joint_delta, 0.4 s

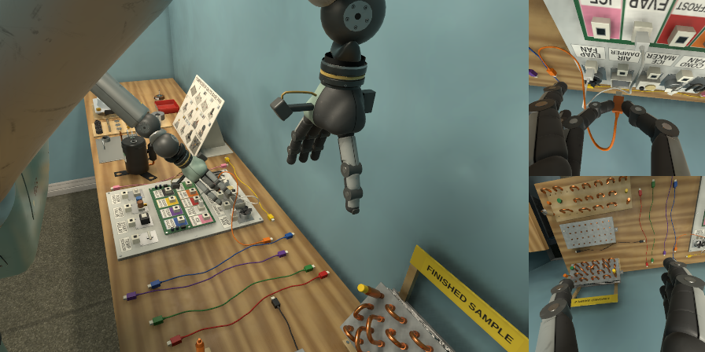R joints 141 20 -127 94 -71 46 65, 540 -146 522, 0 0 -100, 0 100 0, 126, tips 0 -75 145, 23 74 147, 0 74 147, -23 74 147. L joints 74 80 -121 106 -3 -24 10, 522 459 126, 65 0 -76, -5 100 -4, 8, tips 0 15 143, 23 -77 145, 0 -11 144, -23 -78 146. Torso joints 927. Base. Camera 262 -538 807, 34 78 -53, 92 -38 5

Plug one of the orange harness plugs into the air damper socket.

R501502501503499500501500 L458441486423558521510492t500462474i500500500m500550454r500500500 B500500500
